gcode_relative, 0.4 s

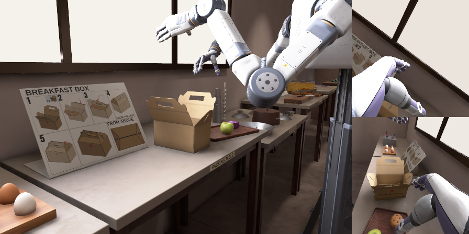R 460 -239 1103, -12 47 -88, 84 53 16, 96, tips 15 -12 123, 21 106 124, 4 106 125, -13 107 122, -28 104 102. L 596 34 1263, 20 -91 -37, -98 -21 0, 96, tips 15 12 123, 21 -106 124, 4 -106 125, -13 -107 122, -28 -104 102. Base. Camera 457 1116 1138, 12 -97 -19, -99 -12 0

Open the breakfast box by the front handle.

T1 G91 G1 X10.9 Y44.1 Z-1.2 A1.1 B-13.7 C16.6 S96.0
